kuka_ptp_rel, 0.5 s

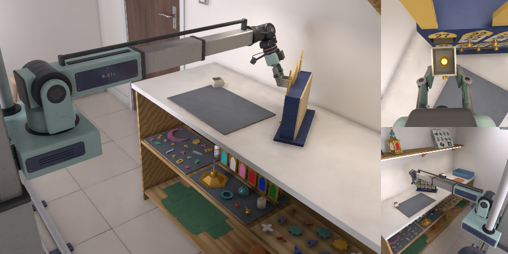R joints -2 90 247 247 -22 -78 64, 1051 -53 154, 21 -36 -91, -87 -50 0, 45. Torso joints 692. Base. Camera -218 -1088 801, 52 70 -49, 81 -59 1

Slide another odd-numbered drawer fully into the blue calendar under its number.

PTP_REL {A1 1.10, A2 0.05, A3 6.0, A4 6.1, A5 0.47, A6 -0.17, A7 -0.82}
GRIP(39.6)
